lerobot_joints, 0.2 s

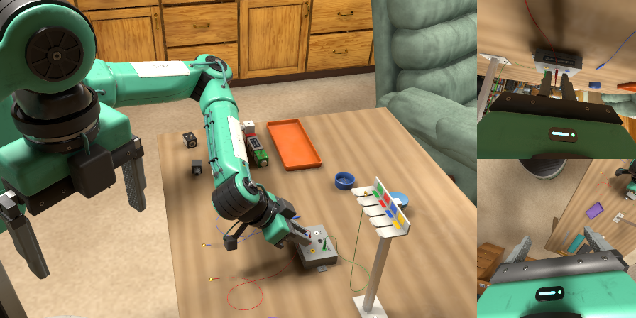R joints 124 9 -90 85 -57 98 -102, 497 64 452, 0 0 -100, 0 100 0, 110. L joints 11 74 -33 124 19 -88 100, 484 526 55, 42 58 -70, -80 59 1, 20. Torso joints 619. Camera 832 -90 797, -52 60 -61, 76 65 -1
{"right_j1.pos": 124.1, "right_j2.pos": 8.9, "right_j3.pos": -90.5, "right_j4.pos": 84.6, "right_j5.pos": -56.7, "right_j6.pos": 97.5, "right_j7.pos": -102.1, "right_grip.pos": 100, "left_j1.pos": 10.8, "left_j2.pos": 74.5, "left_j3.pos": -32.8, "left_j4.pos": 123.8, "left_j5.pos": 19.4, "left_j6.pos": -87.8, "left_j7.pos": 99.6, "left_grip.pos": 18, "t1.pos": 618.9}

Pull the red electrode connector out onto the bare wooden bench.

{"right_j1.pos": 124.1, "right_j2.pos": 8.9, "right_j3.pos": -90.5, "right_j4.pos": 84.7, "right_j5.pos": -56.7, "right_j6.pos": 97.5, "right_j7.pos": -102.1, "right_grip.pos": 100, "left_j1.pos": 10.5, "left_j2.pos": 74.1, "left_j3.pos": -33.0, "left_j4.pos": 122.3, "left_j5.pos": 18.9, "left_j6.pos": -86.4, "left_j7.pos": 99.3, "left_grip.pos": 18, "t1.pos": 618.9}
